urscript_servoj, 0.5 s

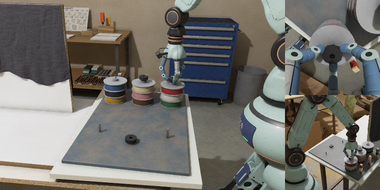R joints 27 18 122 5 36 47, 349 -179 187, -1 1 -100, 22 -98 -1, 32, tips 0 -24 147, 22 11 146, -19 13 146. Torso joints 301. Base. Camera 411 840 554, 6 -91 -41, -100 -7 2
servoj([0.4656, 0.3063, 2.1319, 0.0857, 0.6210, 0.8133])
rq_move(198)
set_thumb([0.000, -0.024, 0.147])
set_index([0.022, 0.011, 0.146])
set_middle([-0.019, 0.013, 0.146])
set_torso([0.301])
set_base([0.000, 0.000, 0.0000])

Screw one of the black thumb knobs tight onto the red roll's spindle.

servoj([0.4635, 0.3062, 2.1320, 0.0776, 0.6207, 1.0420])
rq_move(224)
set_thumb([0.000, -0.007, 0.139])
set_index([-0.002, 0.003, 0.135])
set_middle([-0.004, -0.005, 0.135])
set_base([0.000, 0.000, 0.0001])
